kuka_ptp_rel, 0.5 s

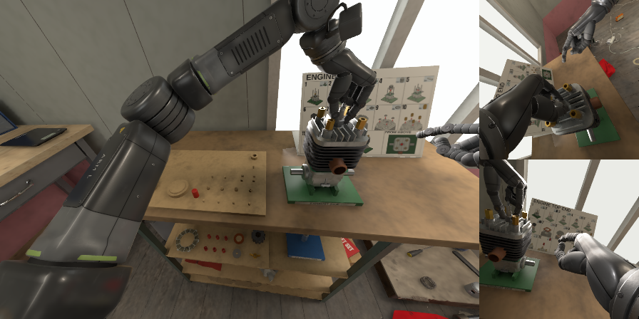R joints -18 117 38 122 -104 24 -110, 528 -194 179, 29 49 -82, 92 9 38, 0, tips 33 78 94, 29 110 121, 5 40 64, -10 38 59, -22 37 55. L joints 120 17 -76 68 106 -78 -6, 565 -19 234, -1 -1 -100, -45 89 0, 2, tips 20 -35 125, 17 -59 126, 6 -45 62, -10 -43 55, -22 -42 51. Torso joints 170. Base. Head 25 30. Camera 168 36 410, 68 37 -64, 41 -91 -8

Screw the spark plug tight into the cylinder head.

R: PTP_REL {A1 0.18, A2 -0.21, A3 -0.06, A4 0.13, A5 0.08, A6 0.08, A7 -0.15}
L: PTP_REL {A1 -0.01, A2 0.21, A3 0.08, A4 0.76, A5 -0.01, A6 0.05, A7 0.23}
L: GRIP(8.3)
L: SET_thumb({thumb_x -2.2, thumb_y 17.8, thumb_z 4.1})
L: SET_index({index_x 7.2, index_y -16.6, index_z 4.5})
L: SET_middle({middle_x -0.1, middle_y 0.6, middle_z 1.9})
L: SET_ring({ring_x 0.1, ring_y 1.0, ring_z 2.1})
L: SET_little({little_x 0.5, little_y 1.0, little_z 2.0})
